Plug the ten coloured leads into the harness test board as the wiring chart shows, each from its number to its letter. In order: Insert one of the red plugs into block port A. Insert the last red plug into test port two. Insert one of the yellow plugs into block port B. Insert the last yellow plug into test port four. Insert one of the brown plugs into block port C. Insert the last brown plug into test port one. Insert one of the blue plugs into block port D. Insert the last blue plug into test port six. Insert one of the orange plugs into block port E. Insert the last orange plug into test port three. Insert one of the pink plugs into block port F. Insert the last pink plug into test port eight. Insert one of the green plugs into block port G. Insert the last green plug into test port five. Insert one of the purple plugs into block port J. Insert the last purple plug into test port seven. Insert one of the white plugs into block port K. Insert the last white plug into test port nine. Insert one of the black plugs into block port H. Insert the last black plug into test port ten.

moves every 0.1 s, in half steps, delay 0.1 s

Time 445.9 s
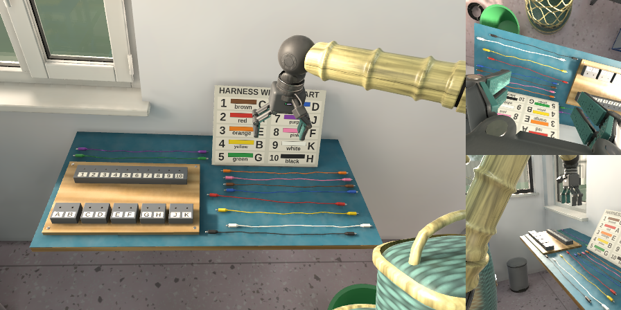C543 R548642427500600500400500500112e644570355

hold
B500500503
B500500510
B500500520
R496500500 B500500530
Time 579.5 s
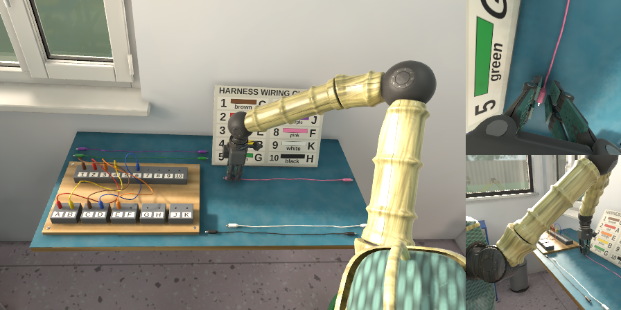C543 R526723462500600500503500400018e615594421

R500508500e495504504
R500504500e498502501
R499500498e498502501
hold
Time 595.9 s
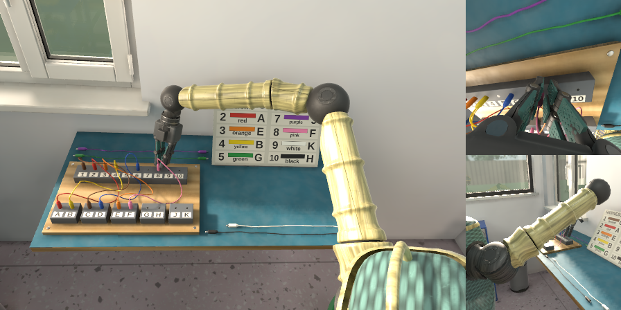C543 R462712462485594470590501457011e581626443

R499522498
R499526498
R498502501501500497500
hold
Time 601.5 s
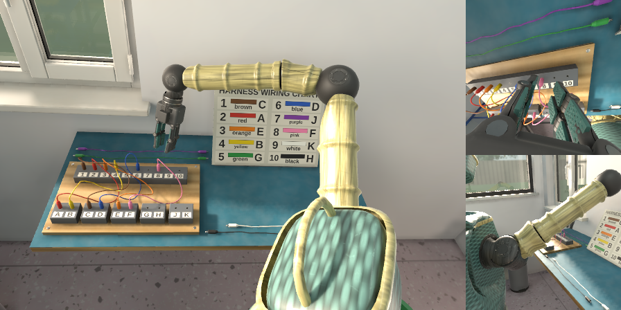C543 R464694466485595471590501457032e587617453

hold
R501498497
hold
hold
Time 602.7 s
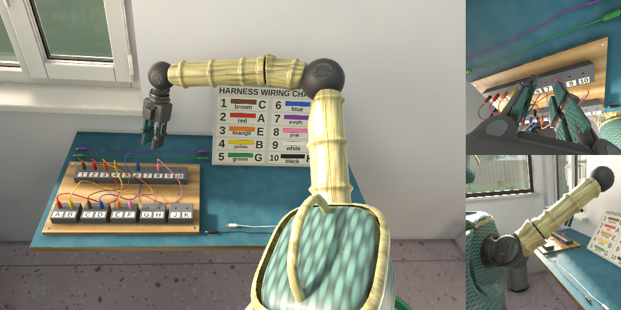C543 R451693468486596476582498443032e572611450

R390496521508542488500e375486469
R385502521508542488500
R386510518509542490500
R391522518509542490500
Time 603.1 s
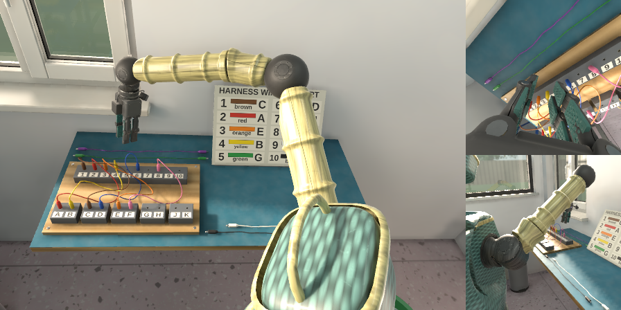C543 R428693473489598484562495421032e545608443

R396534516509542490500
R398552515510542487500
R405562515510540487500
R416566512509536490500
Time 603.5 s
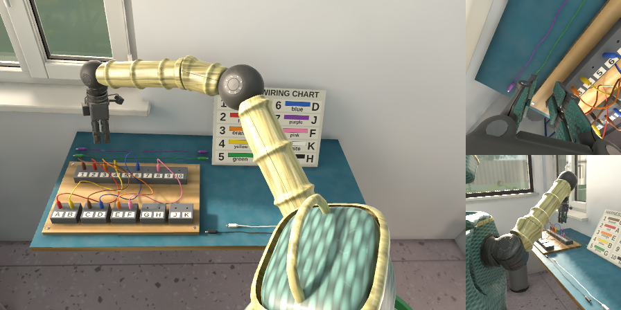C543 R405700476495600493534495406032e516615434

R431566511508532493500
R447558508507526495500
R460548508505520496500
R476532505504512498500
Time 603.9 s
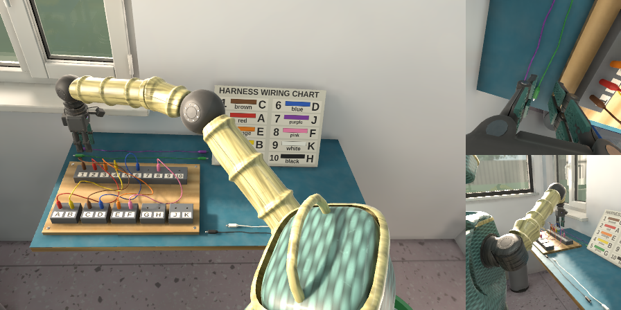C543 R389713478500600498511498401032e495630426

R488520503
R498508501
hold
hold
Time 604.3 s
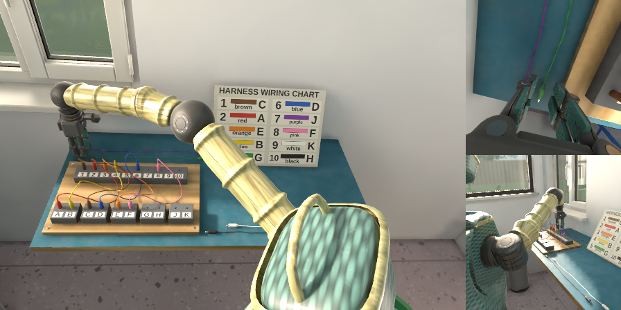C543 R386719478501600500506500400032e490636425

hold
R501500502
R501502502500500500486
R501508502
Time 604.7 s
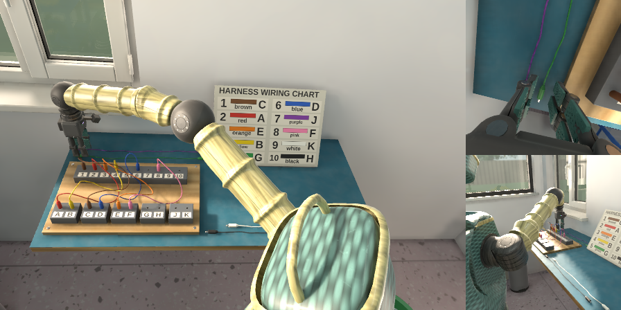C543 R386719479501600500506500400032e490636425

R500516500
R500524500501500502500
R500524500501498502500e504510509
R499518498e503510507
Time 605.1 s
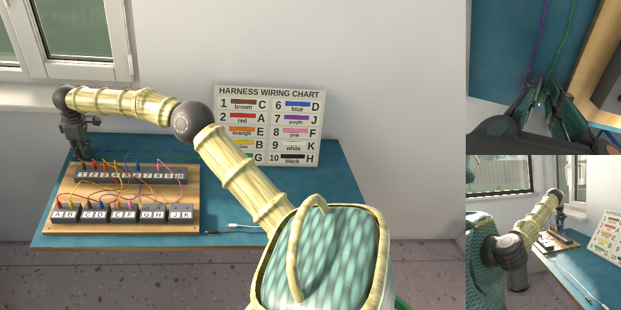C543 R386723479500600500506500400018e490637426

R497510499
hold
hold
R502500499500500500482
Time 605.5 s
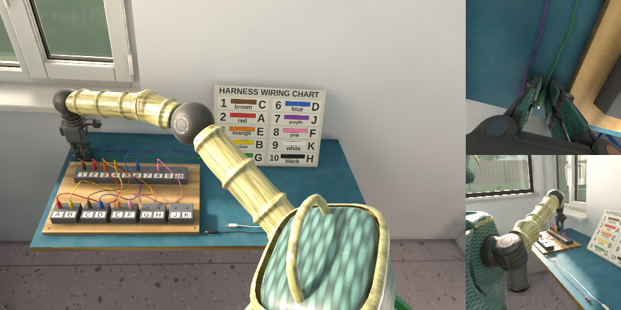C543 R385725479500600500507500400018e490638427

hold
hold
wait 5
R500498500
R501498502
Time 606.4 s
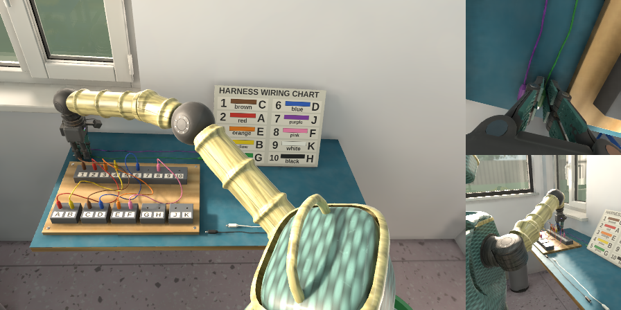C543 R386725479500600500507500400011e490638427

hold
hold
hold
R501492497
R506484498502500499500
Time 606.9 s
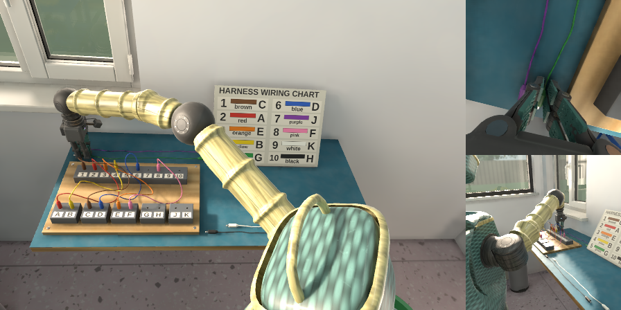C543 R386725479500600500507500400011e490638427

R517468500505496496500
R528456500508494493500
R543438500510490487500
R558428498515486483500
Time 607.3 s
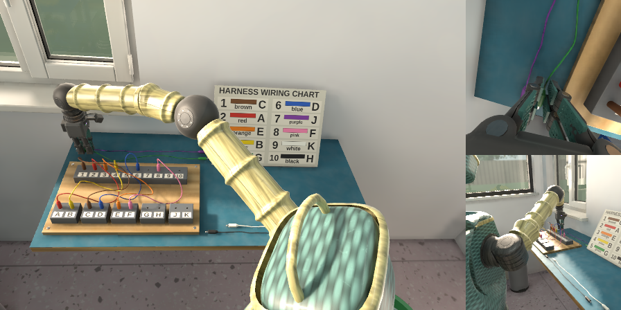C543 R390717479504600504510504401011e493632426

R573418499520482479500
R585412496521480477500
R591418496522480474500e547408466
R594428499524480473500
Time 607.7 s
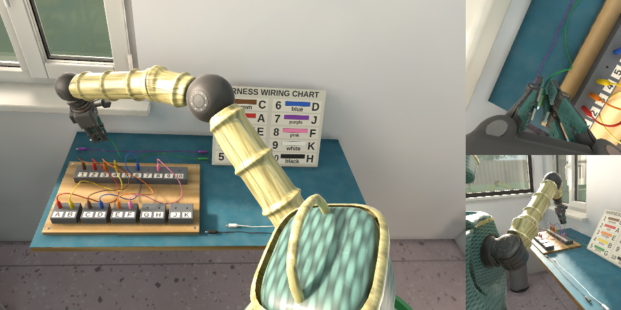C543 R407700479516597520525516404011e501613420

R601442498524478473500
R604454495524478473500
R607468493524480473500
R608480491522480474500e543434450
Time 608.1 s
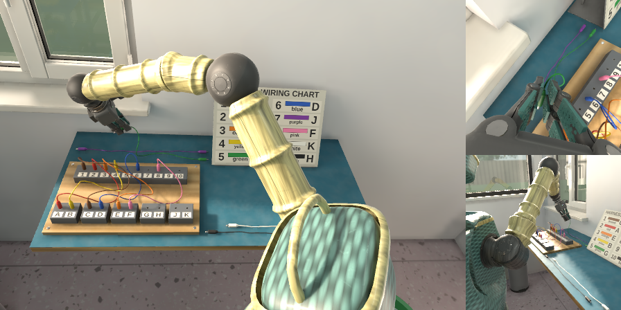C543 R429688479528587540543526414011e512594411

R608488480524480473500e540438445
R608492467524480473500
R600492453524480473500
R593494441524478473500e513446409
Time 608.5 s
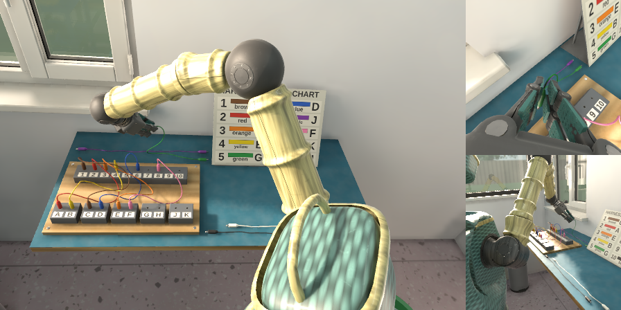C543 R452686474535572559561530427011e522580399

R580494425522480474500e501454402
R562496412522480474500e489464392
R539496398524480473500e472478384
R516496390524480473500e460490380
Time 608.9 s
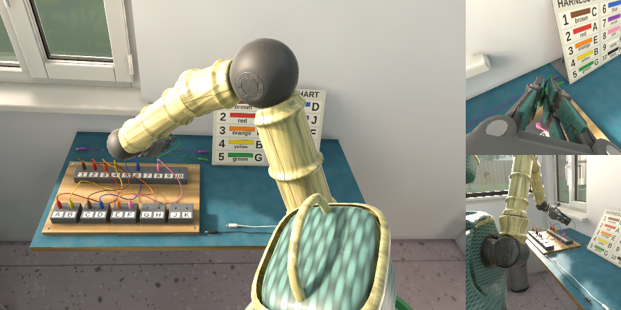C543 R468685458536554576577529444011e523569377

R494498384522480474500e455500395
R476500378522480474500e470506454
R465502376523480476500e474512493
R465508381523480476500e466522518
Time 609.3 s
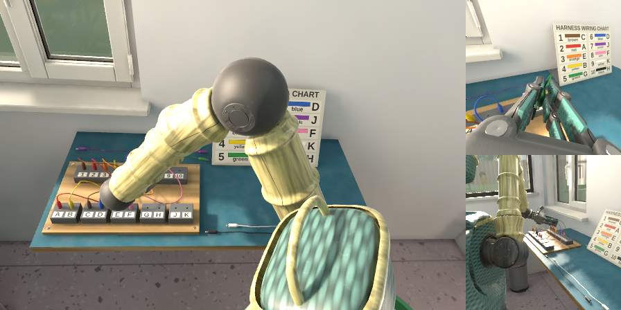C543 R466684432531533589590521461011e517568358

R466520389524480475500e445536514
R469536407524480475500e427550510
R474554431523480478500e413558492
R480564456520482479500e414564500
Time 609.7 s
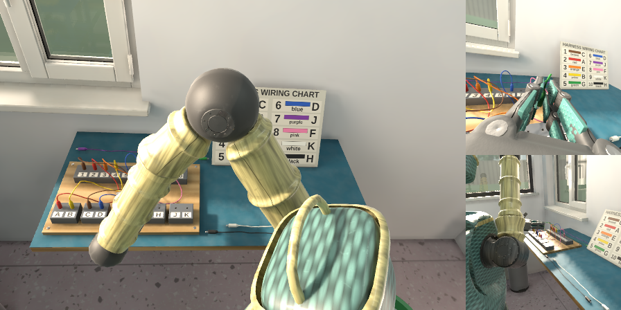C543 R459690410520513597597510478011e506575360

R486562482515486483500e426566526
R491558506511490489500e441556526
R496542521506494493500e460538514
R497524520
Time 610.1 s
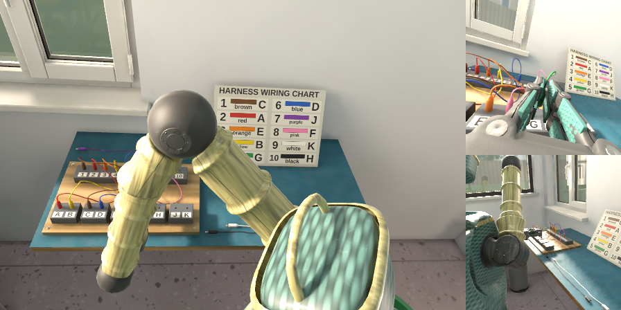C543 R457702408512500599599501488011e490588362

R499510518
R500504515500500500500
hold
hold
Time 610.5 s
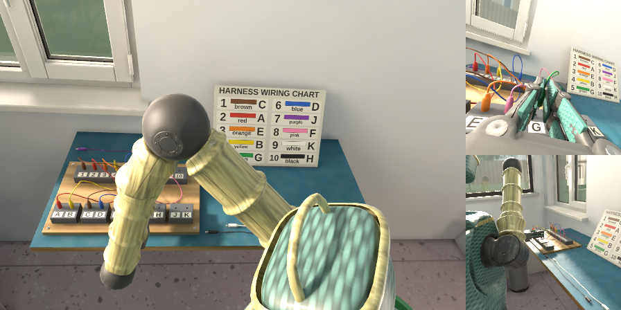C543 R456705412511500599599500489011e488591364

R500498500
hold
R500500500
R500504500
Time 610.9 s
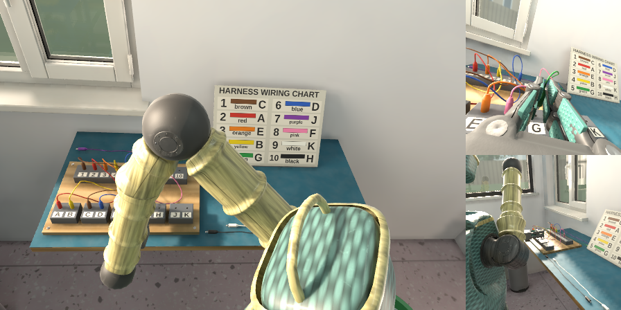C543 R456704412511500599599500489011e488591364

R500508500503500501500
R499512498
R499512498
R501512497
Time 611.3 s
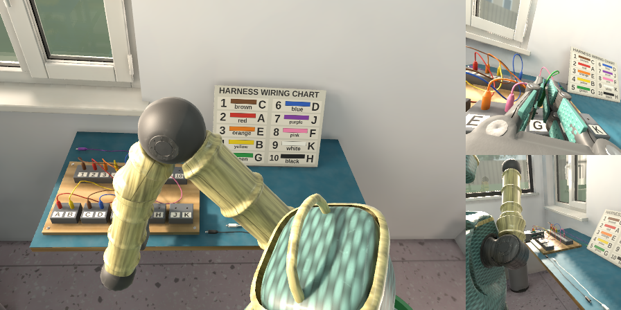C543 R456706412511498599599501489011e486592363

R502512499
R500510500
R500508500e494510507
R500508500e494510507
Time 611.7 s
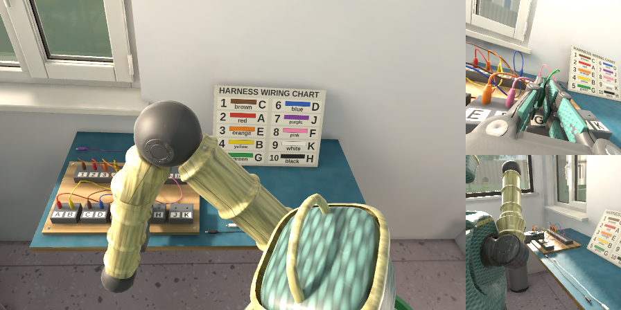C543 R456708412511498599599501489011e484594363

R500510500500500500500e495508504
R500510500
R500512500
R501514502
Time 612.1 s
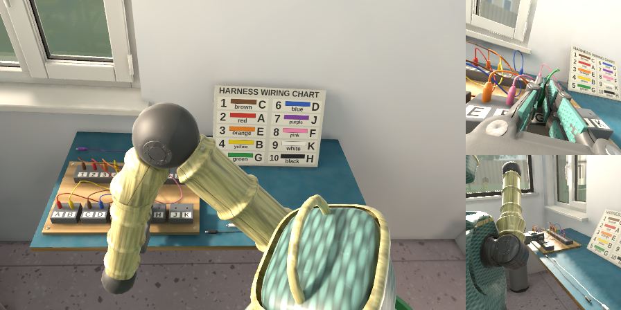C543 R456710412512497599599501489011e483596364

R501516502
R501516502
R501514502
R501518502
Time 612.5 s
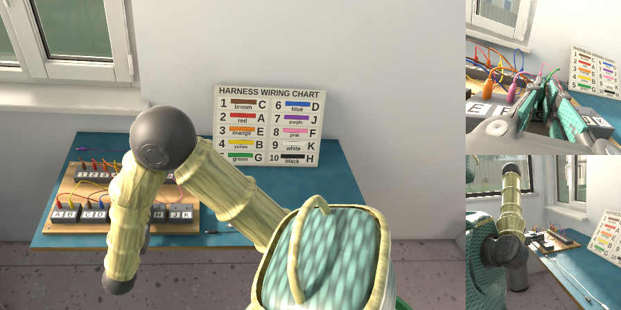C543 R456711412511497599599501489011e482597364

R501500502497500499500
hold
hold
hold
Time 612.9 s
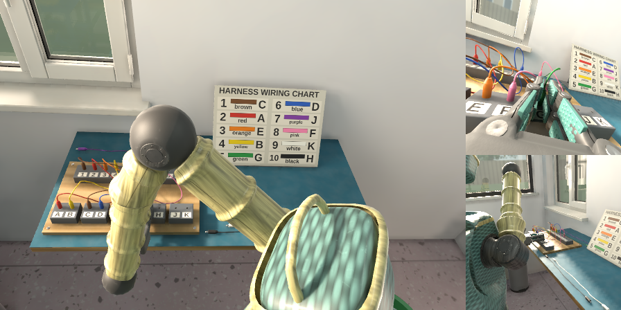C543 R456711412511498599599501489011e482597363

hold
hold
R500498500500500500500
hold
hold
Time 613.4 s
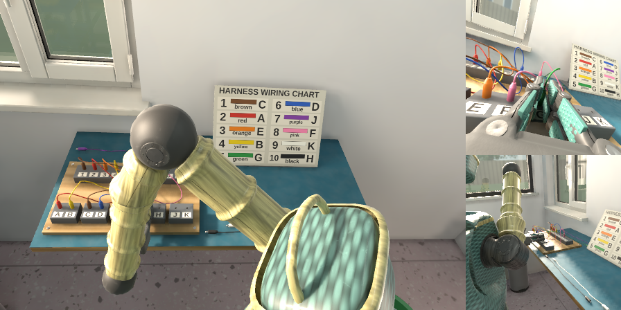C543 R456711412511498599599501489011e482596364

R502500499
hold
hold
R500500500500500500510
R500500500500500500507
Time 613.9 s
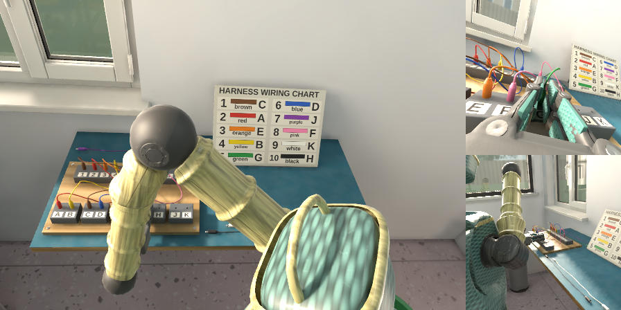C543 R456711412511498599599501489011e482596364

hold
hold
R501498497
R501494491500502500500
R499482487498506501500
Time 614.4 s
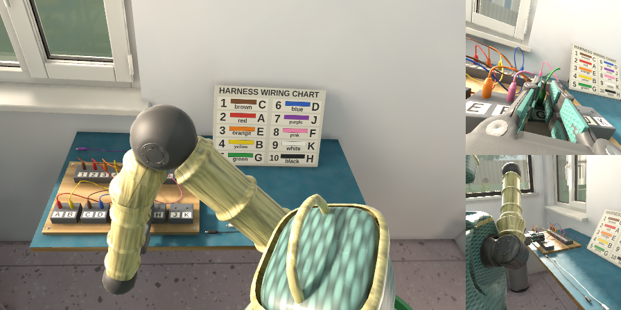C543 R456711412511498599599501489018e482596363

R497468488497512503500
R500456496495520504500e530472511
R506448509496530506500e536470524
R514446529492540507514e539472538
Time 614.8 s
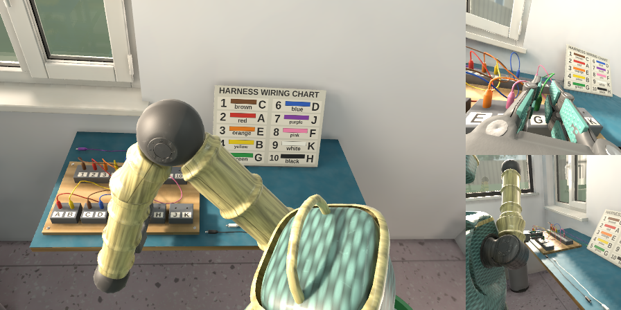C543 R456705410520500598598502480018e486592364

R522450549490548508500e541476554
R533462571490554508500e531484539
R543478590489556511500e523494536
R549488601489556511500e514500533
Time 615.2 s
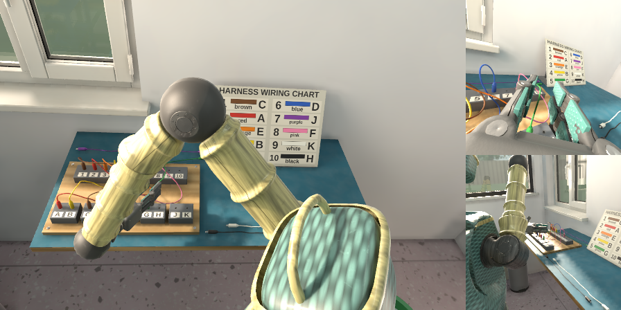C543 R461695420551509585585505448032e494587373

R552494608489556511500e511510549
R553498610489556511500e506518552
R555502609489556511500e508524562
R554506606491550510500e516530582
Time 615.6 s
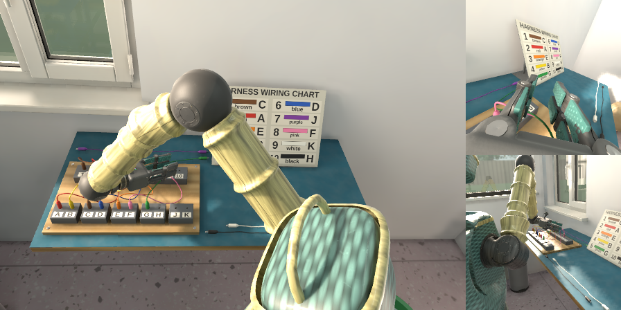C543 R472693443581521555555505417032e497589383

R555518603490544508500e503538572
R554532601491536506500e497544566
R548544591495528504500e504550574
R544554582497518503500e509552576
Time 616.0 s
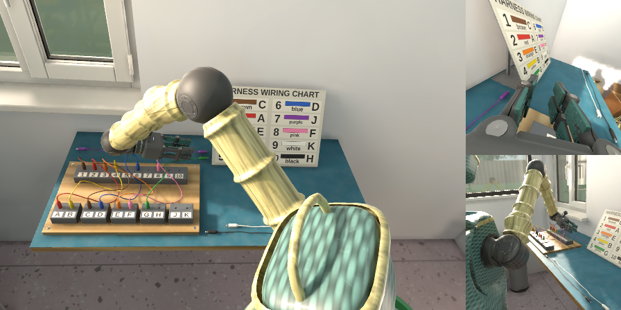C543 R483697466593529522523501403032e498597399

R542562572499508503500e507550564
R531560556501502502500e501544549
R520548539500500500500e497536536
R514536524e496526523
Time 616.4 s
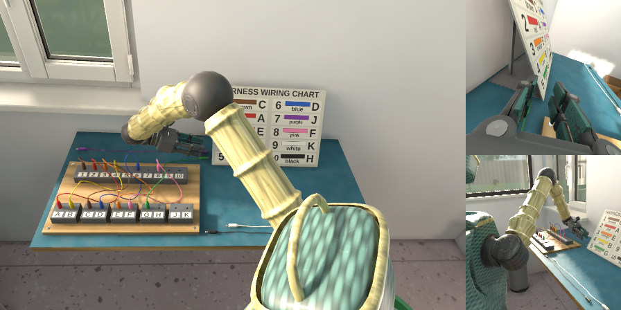C543 R492709482594531512513500401032e499608413

R509526511e499518513
R502512506
R500504500
hold
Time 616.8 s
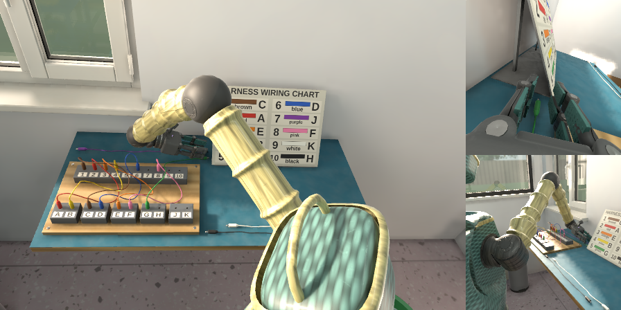C543 R494715486594531512513500401032e499612417

hold
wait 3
R497498499
hold
hold
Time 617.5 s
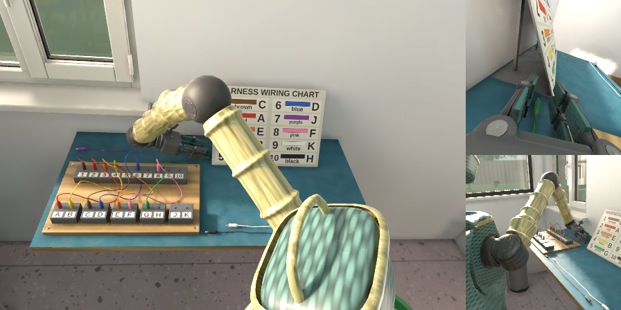C543 R494715485594531513514500401032e499612417

hold
R499506498501500502486
R499512498
R499520498
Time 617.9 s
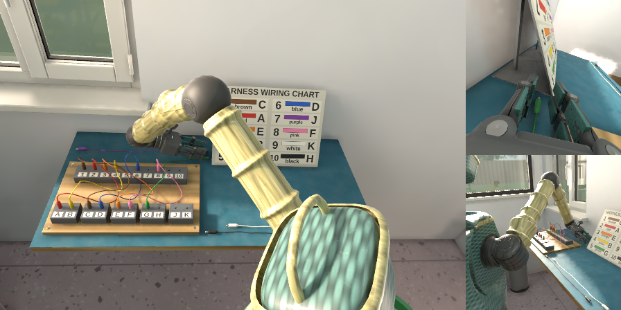C543 R494716485594532513514500401025e499612417

R500524500
R500522500
R500514500
R501506497501498502500
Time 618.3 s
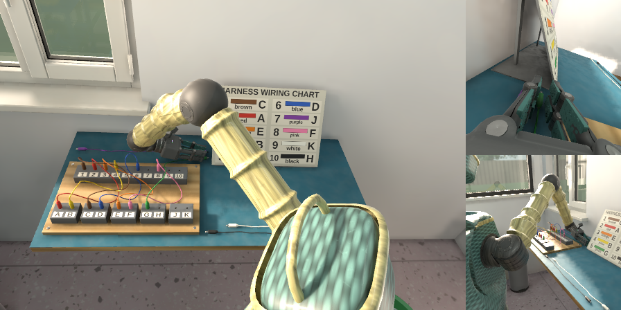C543 R494721485594532513513500401018e497615418

hold
R500498500
R500498500500500500482
hold
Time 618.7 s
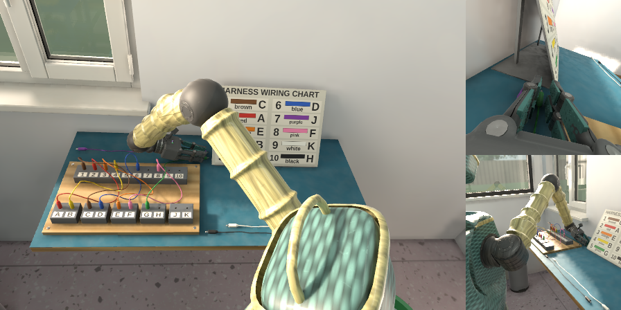C543 R494721485594532514514501401018e497615418

hold
hold
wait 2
R499492498
R496482495499500503500
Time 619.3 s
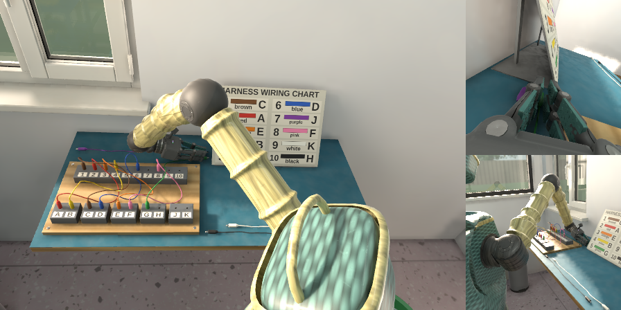C543 R494721485594532514514500401010e497615418

R492468486494496507500
R488454475490492513500
R479438459487490520500e554422478
R472424447483486526500e574408474
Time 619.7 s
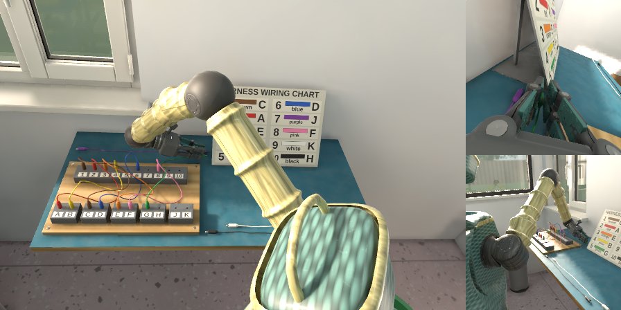C543 R492714481591539516519496402010e501608415

R466418436477482533500
R459418426472480537500
R457430420471480540500
R454446419471478540500e605440494
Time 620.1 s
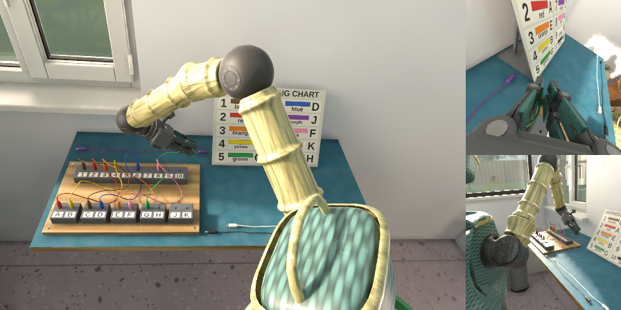C543 R484697467575563519535486407010e519588409

R447462427470478542500
R439474440469478541500
R429486462469478541500
R420496485470478542500
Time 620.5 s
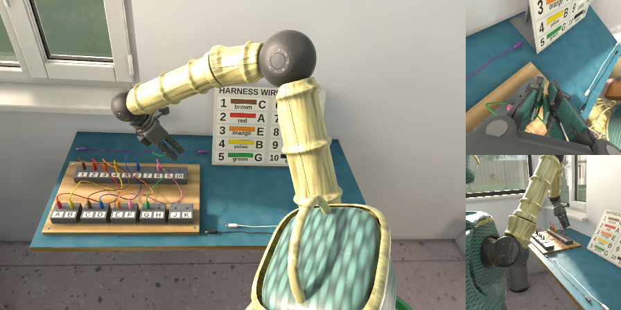C543 R472689452550585513555480419010e539578409

R412500512470478542500
R407502536470478542500e533562588
R405508547470478542500
R411520553470478542500
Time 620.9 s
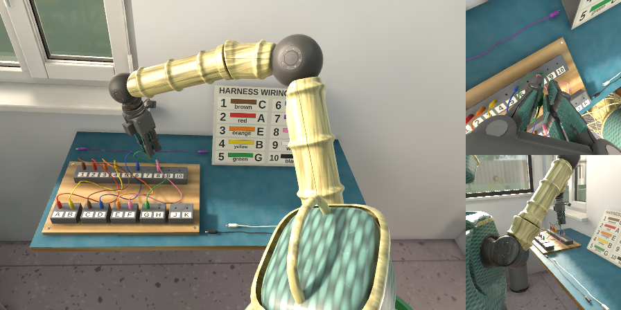C543 R453689455522598499573483434010e547586424

R422534547472478542500
R437550536475480538500
R458556519479484532500
R474556506481488527500
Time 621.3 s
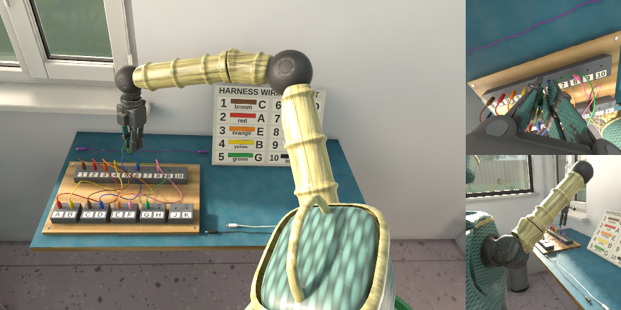C543 R437697464497598480586493450010e549603441

R489548494487492520500
R497538486493494514500
R500522483
R500510485
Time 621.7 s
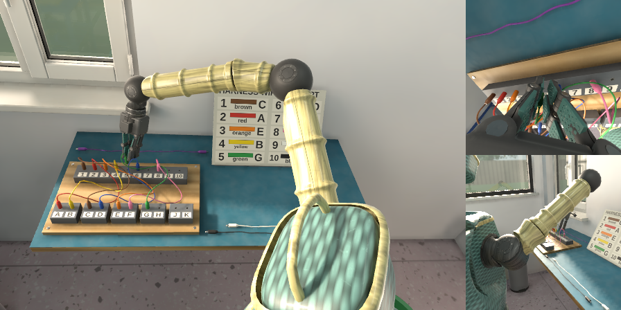C543 R435706462486595471589500455010e554614449

hold
hold
hold
hold
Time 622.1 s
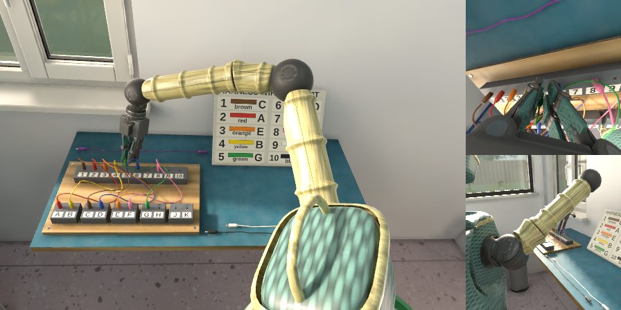C543 R435707461485595471589500455010e554614449

hold
R501504497499502498500
R501508497497504499500
R499512498
R500512500500502500500
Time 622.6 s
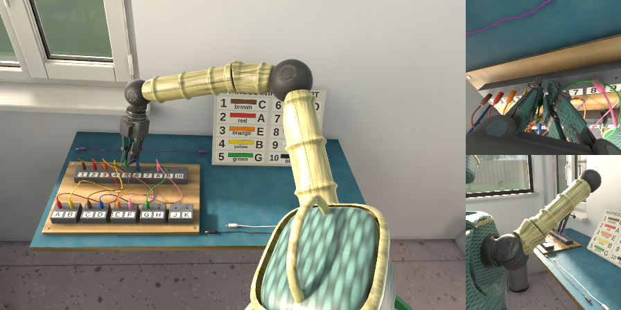C543 R435708461485594470589499454010e554614449

R501510497500502500500
R501506497
R502506499
R500510500
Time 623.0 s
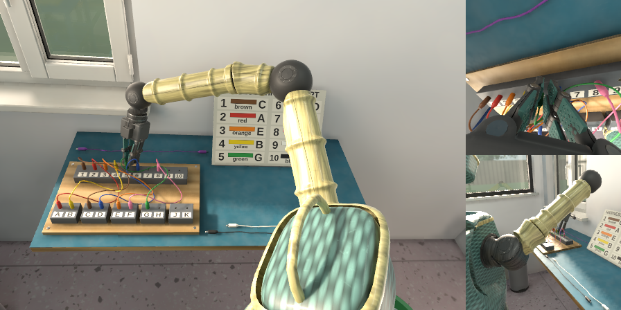C543 R435710461485594470588499453010e554615450

R500512500
R499512498
R499514498
R500516500
